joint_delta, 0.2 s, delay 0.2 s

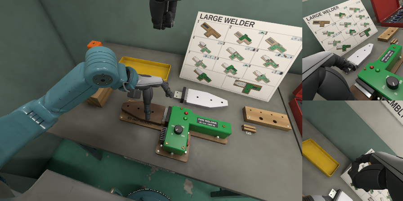R joints 127 0 -84 90 78 -96 88, 484 79 1094, 0 0 -100, 100 0 0, 0, tips 33 78 94, 29 110 121, 5 40 64. L joints 47 35 -38 133 51 -85 50, 430 66 895, -16 -35 -92, -92 39 1, 96, tips 15 12 123, 23 -106 124, 6 -106 125. Torso joints 220. Base. Head 16 53. Camera 176 20 1265, 57 16 -80, 28 -96 0

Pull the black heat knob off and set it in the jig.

R500500500501500500501500t500500500i500500500m500500500 L662485317484465480568500i499500500m500500500 B500500500 E500500
